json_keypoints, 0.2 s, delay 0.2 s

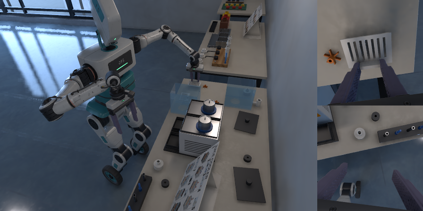R 424 -300 1037, 15 -2 -99, -10 -100 0, 100. L 357 594 768, -6 25 -97, -97 -24 0, 43. Base. Camera 1040 -854 1809, -46 62 -63, 83 56 -6
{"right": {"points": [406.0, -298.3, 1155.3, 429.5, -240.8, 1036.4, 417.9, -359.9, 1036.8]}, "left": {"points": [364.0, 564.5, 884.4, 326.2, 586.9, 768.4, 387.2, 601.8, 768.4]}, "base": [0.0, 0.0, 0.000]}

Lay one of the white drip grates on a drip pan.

{"right": {"points": [406.0, -298.4, 1155.2, 429.4, -240.9, 1036.4, 417.9, -360.0, 1036.7]}, "left": {"points": [376.0, 514.5, 965.3, 348.1, 545.0, 849.6, 400.8, 546.5, 849.3]}}
